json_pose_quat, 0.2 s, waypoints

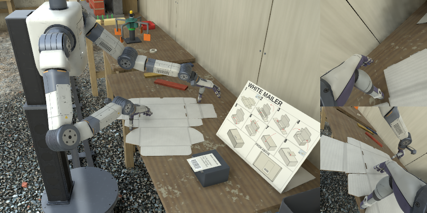R 367 -46 22, 13 18 -98, 56 80 22, 96, tips 18 -17 121, 21 106 124, 4 106 125, -13 107 122, -28 104 102. L 770 156 25, 22 2 -97, -97 -8 -22, 96, tips 12 10 123, 21 -106 124, 4 -106 125, -13 -107 122, -28 -104 102. Base. Camera 386 -1334 883, 6 85 -52, 100 -6 1
{"right": {"position": [0.367, -0.046, 0.022], "rotation": [0.033, 0.301, 0.947, 0.105], "gripper": 0.096, "thumb": [0.018, -0.017, 0.121], "index": [0.021, 0.106, 0.124], "middle": [0.004, 0.106, 0.125], "ring": [-0.013, 0.107, 0.122], "little": [-0.028, 0.104, 0.102]}, "left": {"position": [0.770, 0.156, 0.025], "rotation": [0.083, -0.730, 0.674, -0.077], "gripper": 0.096, "thumb": [0.012, 0.010, 0.123], "index": [0.021, -0.106, 0.124], "middle": [0.004, -0.106, 0.125], "ring": [-0.013, -0.107, 0.122], "little": [-0.028, -0.104, 0.102]}, "base": [0.000, 0.000, 0.000]}

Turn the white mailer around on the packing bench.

{"right": {"position": [0.379, -0.046, 0.021], "rotation": [0.035, 0.300, 0.947, 0.113], "thumb": [0.016, -0.010, 0.123]}, "left": {"position": [0.758, 0.151, 0.020], "rotation": [0.087, -0.730, 0.673, -0.080], "thumb": [0.017, 0.013, 0.122]}}
